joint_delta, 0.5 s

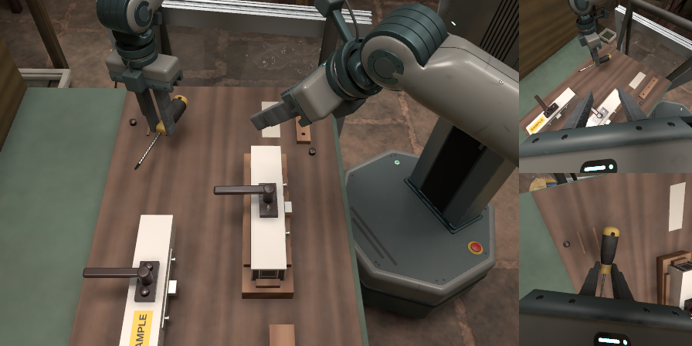R joints 100 24 -110 62 -67 79 -6, 755 -190 84, -5 12 -99, -63 76 12, 26. L joints 105 38 -87 104 -73 60 -4, 632 36 283, 21 -59 -78, -94 -34 0, 60. Torso joints 636. Base. Camera 905 453 790, -30 -51 -80, -87 49 2

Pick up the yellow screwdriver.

R503526528515658494939490 B500500500
